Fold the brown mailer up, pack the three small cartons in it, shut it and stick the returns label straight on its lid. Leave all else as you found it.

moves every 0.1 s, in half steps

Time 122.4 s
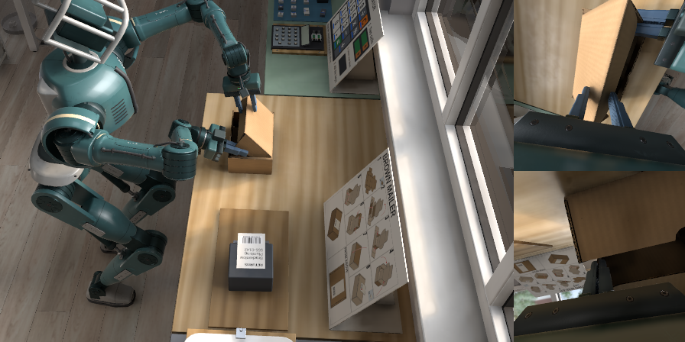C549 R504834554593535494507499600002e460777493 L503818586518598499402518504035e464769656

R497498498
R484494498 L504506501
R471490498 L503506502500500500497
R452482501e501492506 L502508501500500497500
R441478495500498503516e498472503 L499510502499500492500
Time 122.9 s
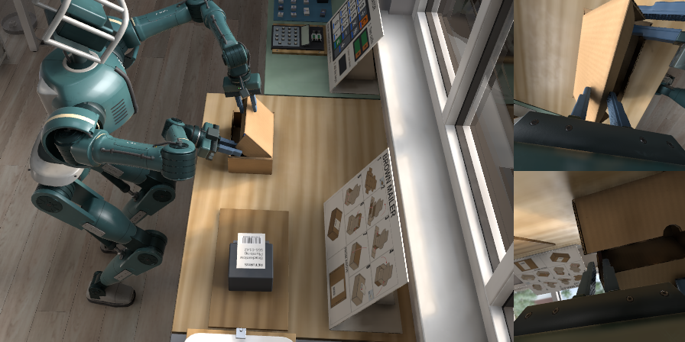C549 R498831554593536495506499600014e460775493 L504819586520598499402520505031e464769656

R462480464500486520500e463444436 L499512502500500487500
R491484427496474538500e415430358 L496516502501500483497
R503480421495472546500e388428353 L494518501501500478508
R505474438493474548500e391434396 L490520500498500476500
R506468446491478548500e405448430 L490522503498500476500
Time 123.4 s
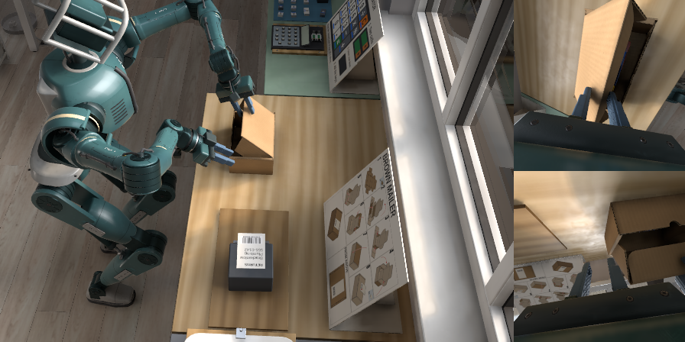C549 R493826539577564510487501599030e439759467 L502822586537593498407537504030e463769660

R504472462495484536500e437472457 L489526504498500473500
L488530503499500469500
R501500498499498504500 L488532503499500469500
L489532501499500472500
L489526501500500480500
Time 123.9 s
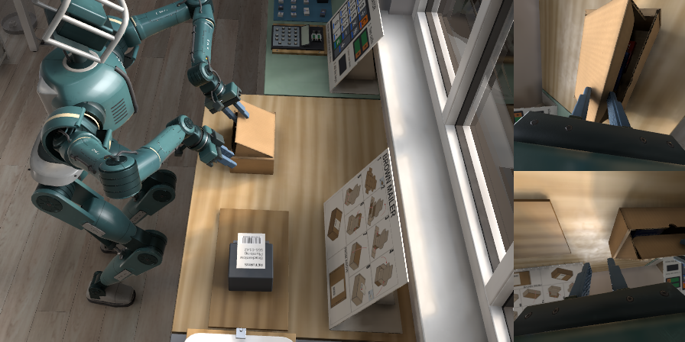C549 R493822534564575514479500598030e431755461 L499829586561579497421561504030e463772662

L492520501500500487500
L494512501
hold
R500500500 L497504500500500500500
hold
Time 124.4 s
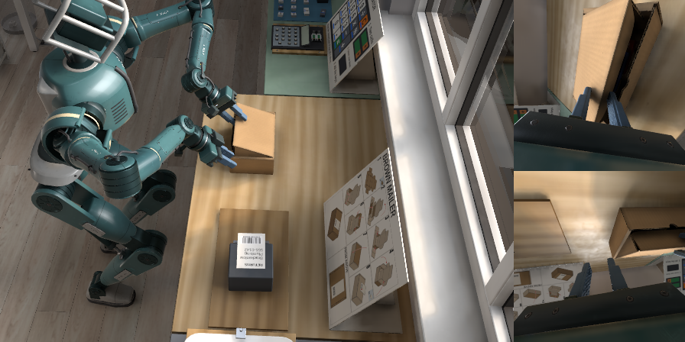C549 R493822534564575514479500598030e431755462 L498831586566575497425566503030e463773661

hold
L496506505501502521522
L493510510503502542536
L490508507502500550500
L483508502502500547525
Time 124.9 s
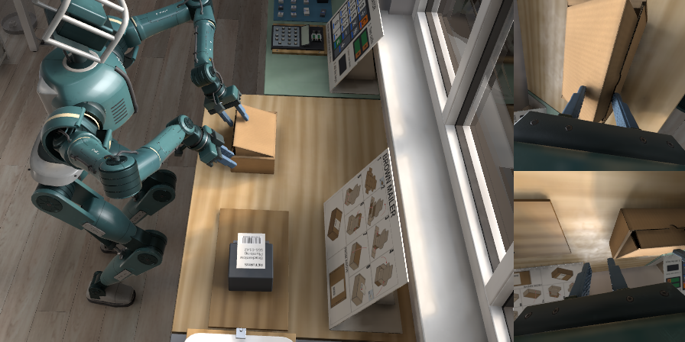C549 R493822534564575514479500598030e431755462 L496832588550587498413550505048e463773663

L482516501501500531500
L487526500501500516500e502506497
L492532501
L494530501500500503500
L497528500
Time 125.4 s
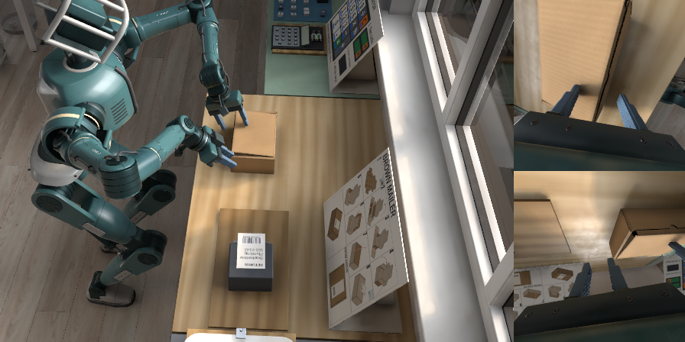C549 R493822534564575514479500598030e431755462 L493838588532595498405532505068e463775662

R501498496497500500500 L497522500
R500490474482498504500e494498495 L500514500
R499482449462494506496e490488500 L500502500
R501474420440492509500e489468511 L500476500
R501468397423492511494e495472514 L505450504500506503489
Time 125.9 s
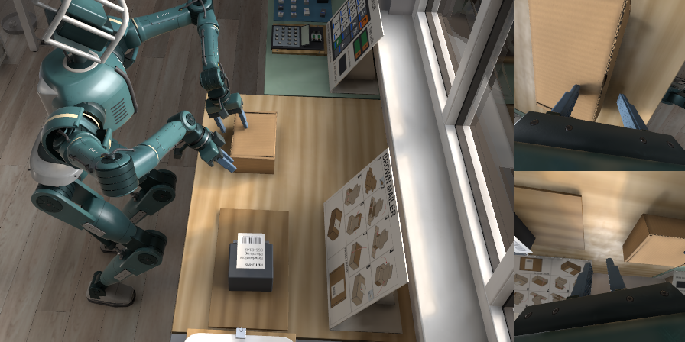C549 R493818524560580495475525594026e429752462 L493839588531595498405531505068e463776662

R497474389415492508500e504488511 L525436517505532509500
R498488388415492502500e511506506 L545440530512560517479
R501504387416492498500e517524501 L555456537514576521500
R501520390419492493497e521536496 L557468541513582523486
R504550412436494491500e530542500 L557476544513584523500
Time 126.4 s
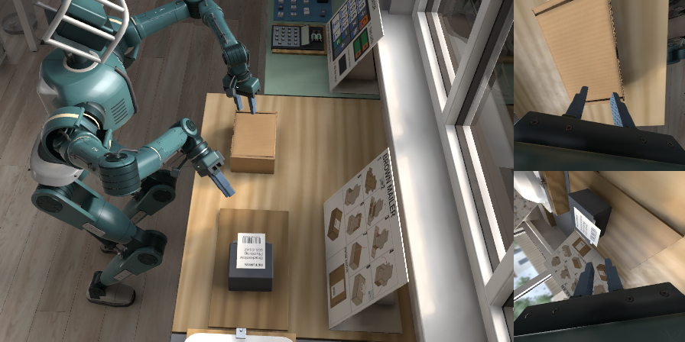C549 R493817494560557444468581548021e431755462 L504825595514599495418514556037e461771665

R509576436458496493500e537546508 L554478542514580521493
R511572463478498496500 L543482533511562516500
R508554483e520536503 L529486522507542510500
R504528495e508526496 L513494513505522504500
R500510497501500498500
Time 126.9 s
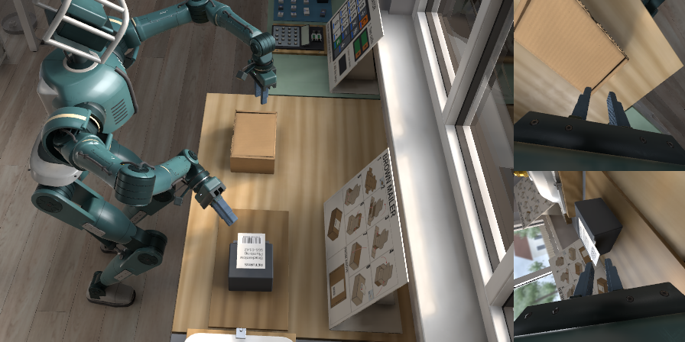C549 R495832484563543435470590530021e438765463 L514821603499600500454500589030e464772659

hold
hold
R513506487e493512490
R524512473e484528478
R527516468e484534478
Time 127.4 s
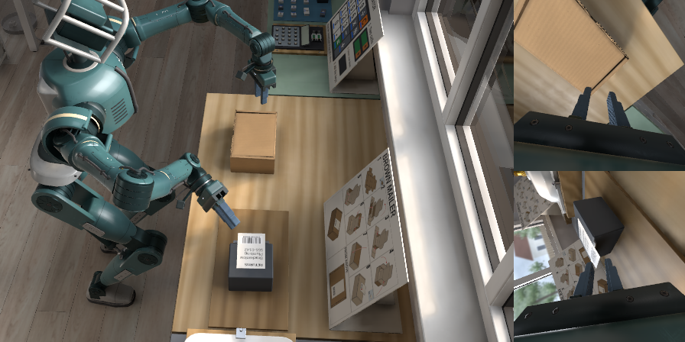C549 R497833481563542435471591530021e436768460 L514821603500600500455500589030e464771659

R525514474500500500489e486532479
R515500484
R503488492500500500480
R498482499
R499482502
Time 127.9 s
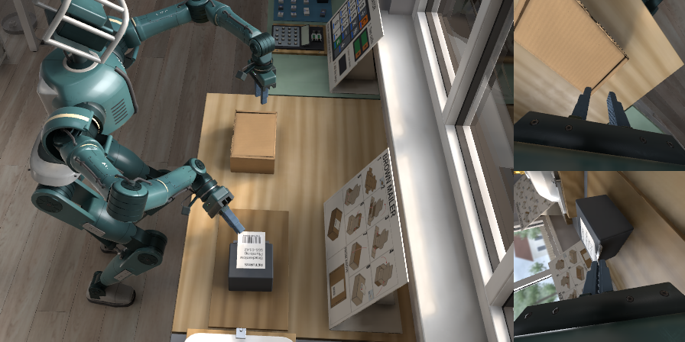C549 R500832477563542435471591530001e433771457 L514821603500600500455500589030e464771659

R498492503
R496494505500500500500
R498488506
R500474507
R499456504
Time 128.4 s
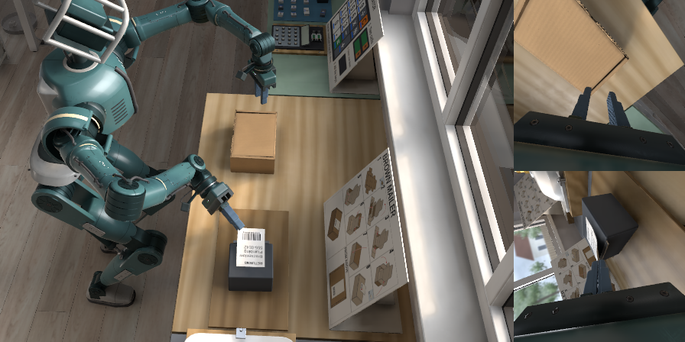C549 R500828478563542435471591530000e432769457 L514821603500600500454500589030e464771659

R499442504
R500426503
R500420503
R500446503
hold
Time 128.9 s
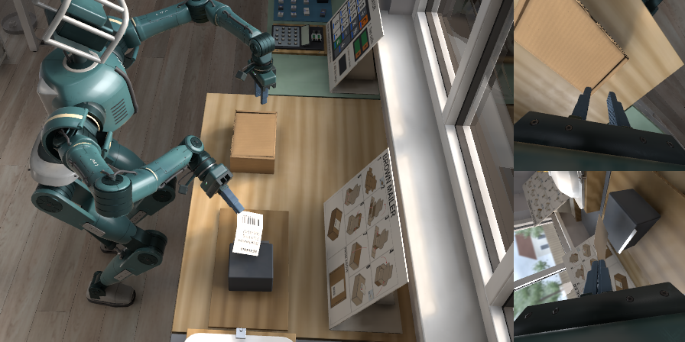C549 R500811479563543435471591531000e427763455 L514821603500600500455500589030e464771659

hold
hold
R502496540500482500500e504488508
R505490582500462500500e507482513
R504486609498452499500e510482510
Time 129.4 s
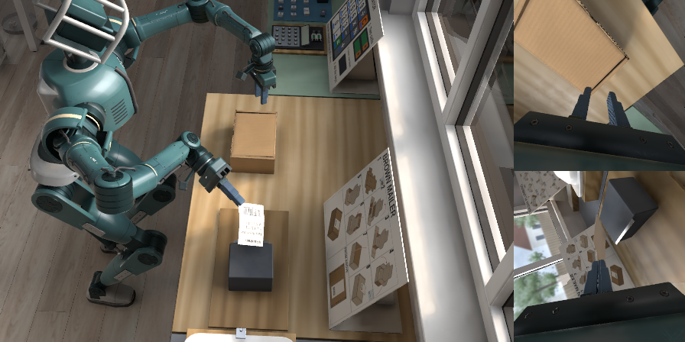C549 R501810487571543444467591526000e428761456 L514821603500600500455500589030e464771659

R502486618500446500500e510486513
R503490624500442500500e512488514
R504492626500442500500e515490514
R504498626500442500500e518492516
R505500628502442501500e521496519
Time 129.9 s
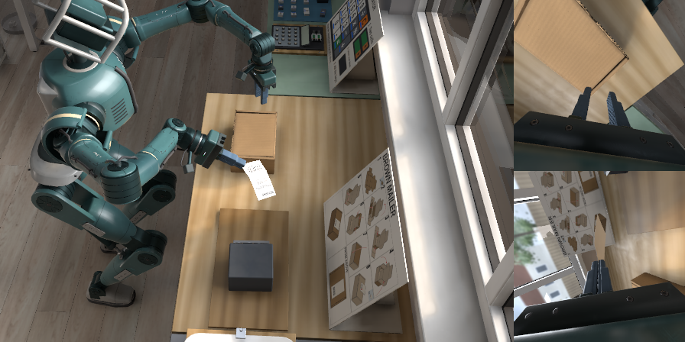C549 R502807520590542487458591506000e432758461 L514821603500600500455500589030e464771659

R505504628502442501500e524498521
R504506626501442498500e527500524
R504510626501440498500e530504526
R503514624500442500500e536522525
R503522621502444501500e542540525
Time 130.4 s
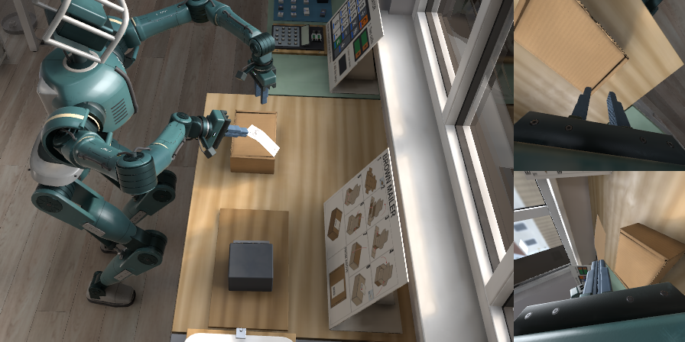C549 R504809555584542534461591483000e440759468 L514821603500600500455500589030e464771659

R504526616502446501500e545554527
R504520589501458498500e535550520
R502514557501472498500e521538511
R502506527501484498500e509522505
R500502510502494501500e503510500
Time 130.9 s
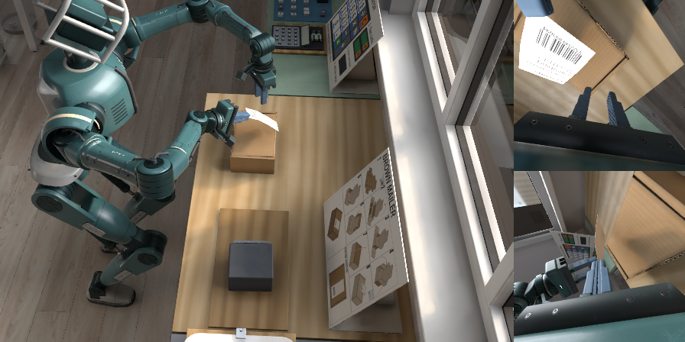C549 R504814575568542560468591472000e448769473 L514821603500600500455500589030e464772659

hold
hold
R501516496e500524493
R499530492e499548484
R491540485501502498500e496562482
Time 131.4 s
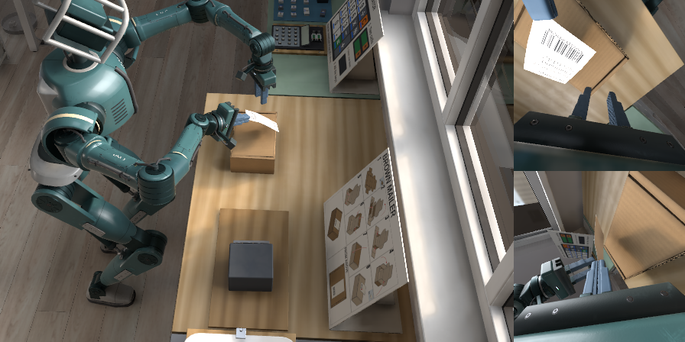C549 R504817575567543561468590472000e449775472 L514821603500600500455500589030e464772659

R482544484e492566481
R481546485e490564480
R483542487e485564481
R486536489e482568484
R487530490e478572486
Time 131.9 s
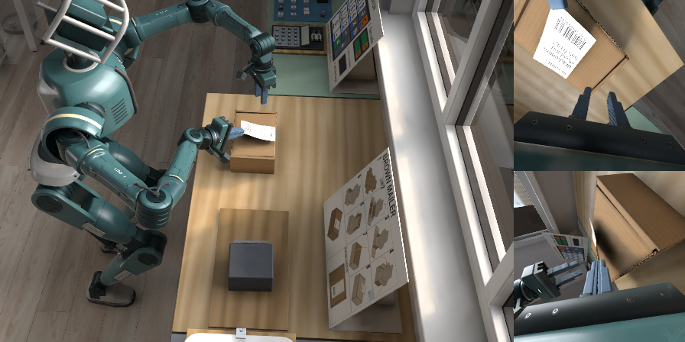C549 R500829571568542560468591472000e445792466 L514821603500600500455500589030e464772659

R489524491e477564487
R492520494e480550493
R495514496e487534497
R497508498e491522498
Re496512499
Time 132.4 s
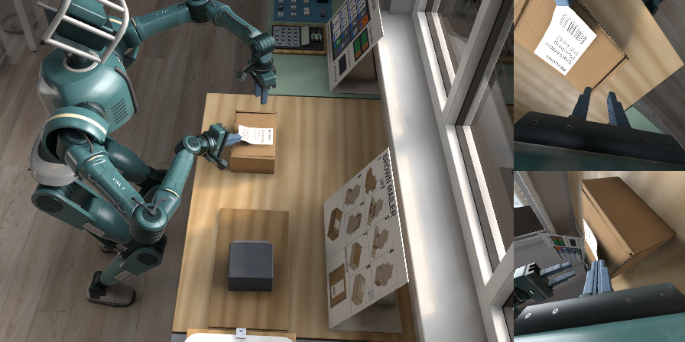C549 R497834570568542560468591472000e441805464 L514821603500600500455500589030e464771659

hold
hold
hold
L506504476500512500497
L509510452500526500493
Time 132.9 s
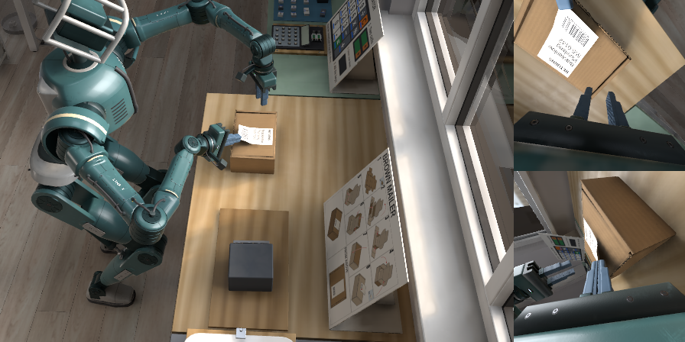C549 R497834570568542560468591472000e440805464 L514822600500600500460500592023e464772658

L513516427500540500500
L516520414500548500496
L516526407500552500500
L514532413500548500500e512518416
L510546442500532500500e507522442
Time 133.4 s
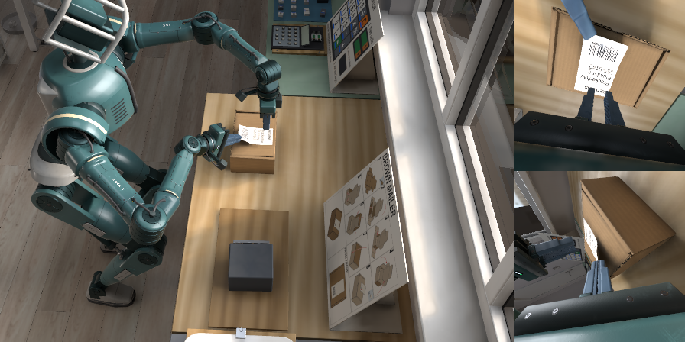C549 R497834570568542560468591472000e440805464 L518828579499600500499500600019e469776636

L505558474500514500500e504524472
R500502500 L502548494498504499500e504522495
L501530498
L500518500
R500500500500500500513 L500516500
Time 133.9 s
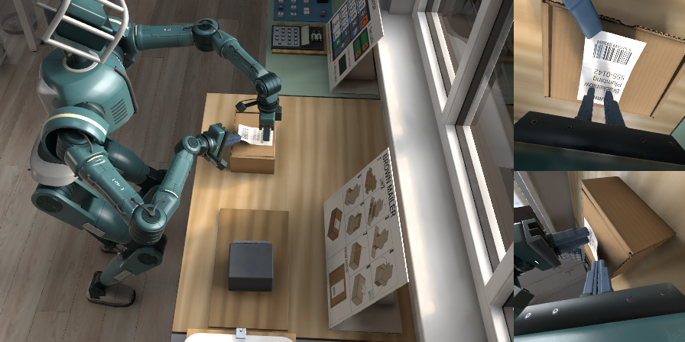C549 R497834570568542560469591472001e440805464 L518837575500600499506501600019e470781633

R502496501 L499516502
R505490504500500500521 L499516502502500501500
R508486503
R506486502500500500506
R496492495
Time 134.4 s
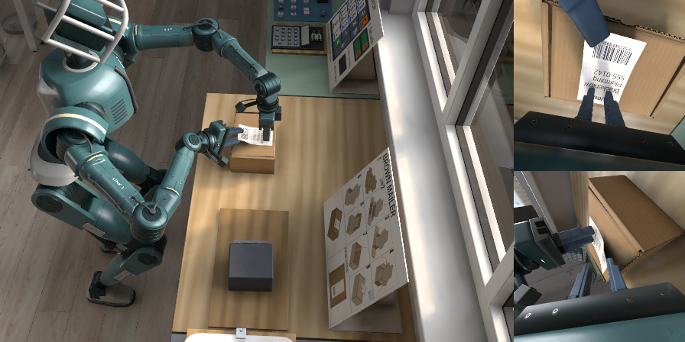C549 R498831570568542560469591472028e441804465 L518837575501600499506501600019e470781633

R484496485
R470496470
R464494465
R476496476
hold
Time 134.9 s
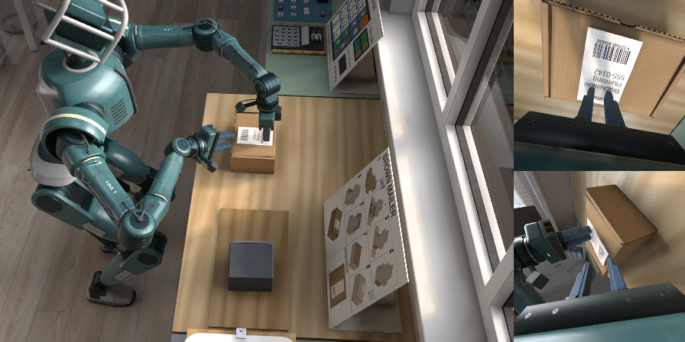C549 R491830564568542560469591472028e435802458 L518837575501600499506501600019e470781633

R500502500
hold
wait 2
R503502500
hold
R503502500
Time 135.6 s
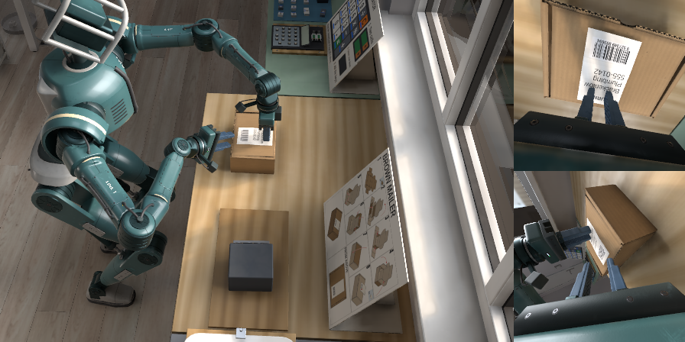C549 R491830564568542560469591472028e434803458 L518837575501600499506501600019e470781633

hold
hold
R501488473 L496502499
R500472444 L490492497502502501500
R498456430 L464488498
R497446432e437438454 L445490503
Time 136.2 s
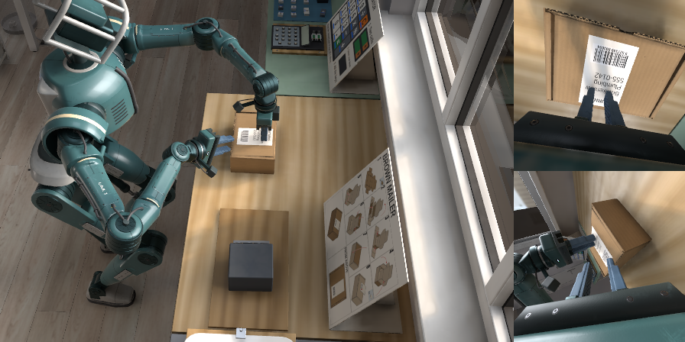C549 R491826556568542560468591472028e426796451 L516836575501600500507500600019e470780635

R496440434497500500500 L456510504
R498440438 L482524501
R499452452500500500500 L496520499500500503500
R500468467 L499512502
R502486484
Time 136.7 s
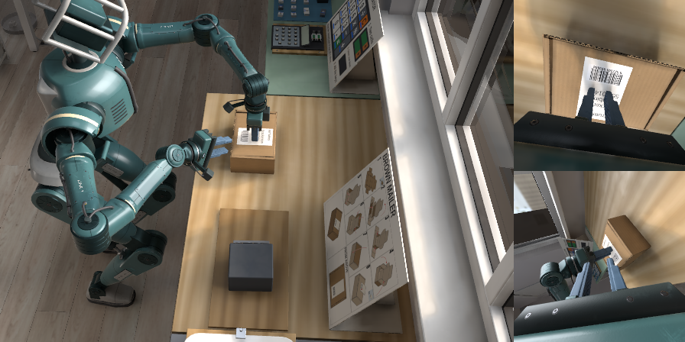C549 R490811540568542560469591472028e411785444 L509837575501600500507500600018e470780640

hold
hold
R501502498 L499510502
L496500502
L488490503
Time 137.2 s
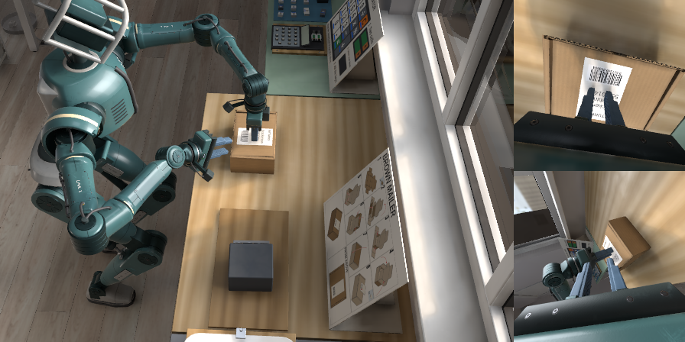C549 R490810539568542560468591472028e410785444 L509837575500600500507500600019e470780640

L463486502e497484518
L443490502e494486531
L458510503e497496520
L483526502
L497522500
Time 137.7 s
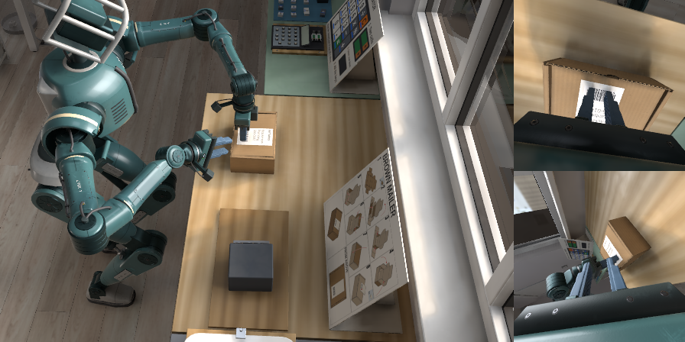C549 R490810539568542560469591472028e410785444 L500838576501600500507500600019e469779644

hold
hold
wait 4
L500482500
L499452504
L497424530500490500500
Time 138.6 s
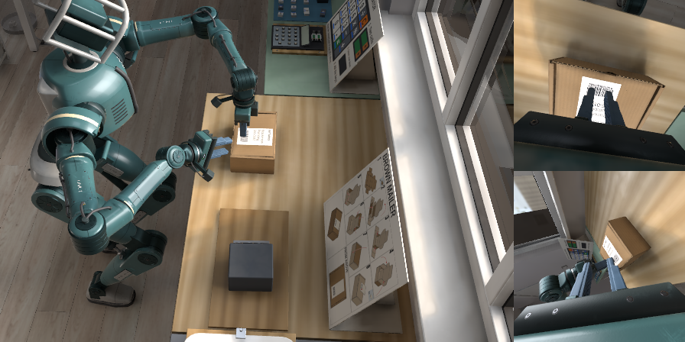C549 R490810539568542560468591472028e410785444 L499831577500600500506500600019e469777645

L492420567500480500504
L488440597500472500500e470468585
L486462613500468500504e460480598
L486474620500466500500e453492600
L484474622500466503503e447494595
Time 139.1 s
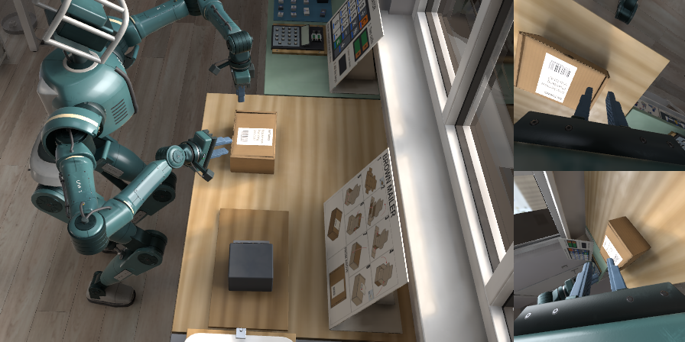C549 R490810539568542560469591472028e410785444 L496818605501600500478500597028e460770668

L484474622500466503500e442498589
L485476617502466501500e439500579
L488482591500474500500
L492488560500482500500
L498494529
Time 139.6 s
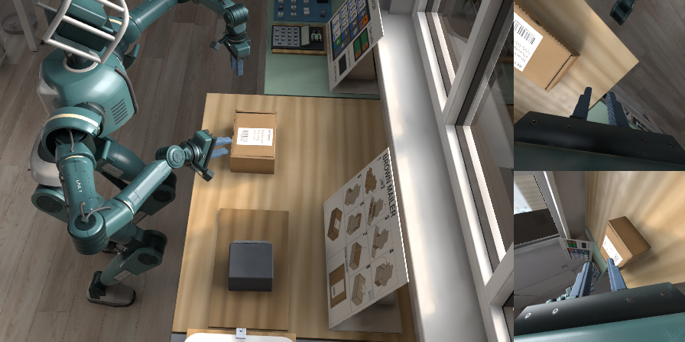C549 R490810539568542560468591472028e410785444 L493813629500600499455501589028e446770686

L498498509502498501500
hold
hold
hold
hold
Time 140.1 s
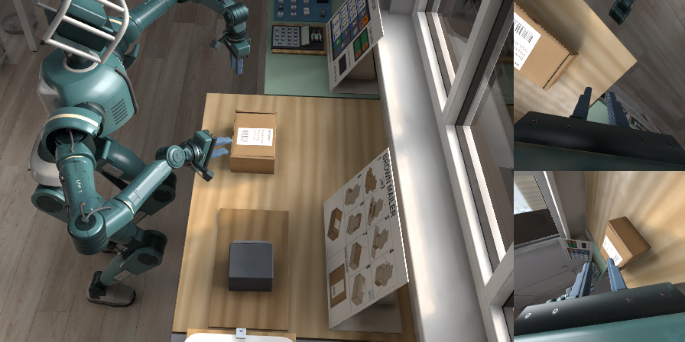C549 R490810539568542560468591472028e410785444 L493813629500600500455500589028e446770687

hold
hold
hold
hold
hold
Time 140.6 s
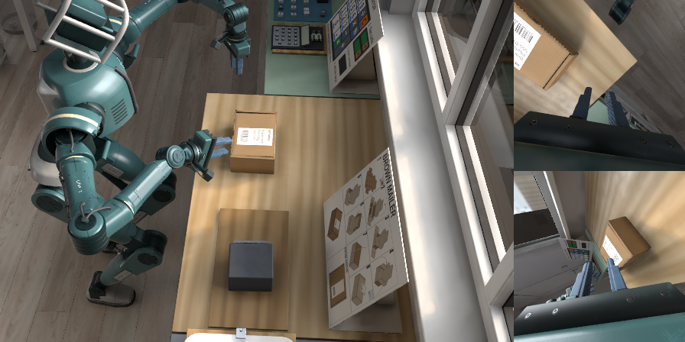C549 R490810539568542560468591472028e410785444 L493813629500600500455500589028e446770686

done
